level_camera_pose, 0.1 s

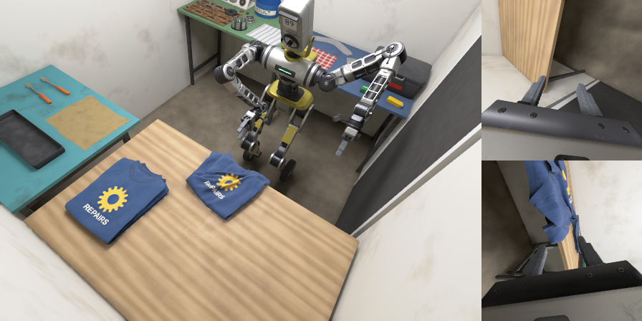R 78 1011 930, -54 22 -81, -12 -98 -19, 60. L 523 882 728, -35 75 -57, 39 67 63, 60. Base. Camera 1841, 7 80 60, 100 -8 0
R519753482446522419488402481060 L631720432465575443539567563060 B500500500

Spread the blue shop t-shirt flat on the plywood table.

R514758483445513417493401489060 L631721432
